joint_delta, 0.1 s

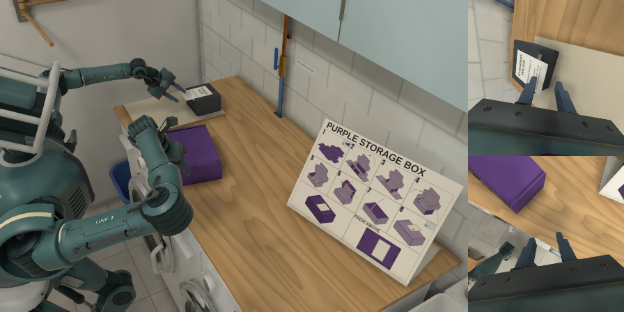R joints 112 18 -90 113 -94 81 41, 408 32 169, 41 18 -89, 78 -57 25, 40. L joints 112 90 -112 89 -99 47 -77, 513 587 99, 69 12 -71, -70 -13 -70, 37. Torso joints 340. Base. Camera 273 -947 980, 23 76 -61, 96 -29 0

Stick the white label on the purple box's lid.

R499501500499500499499500 L485462496451527482484500 B500500500
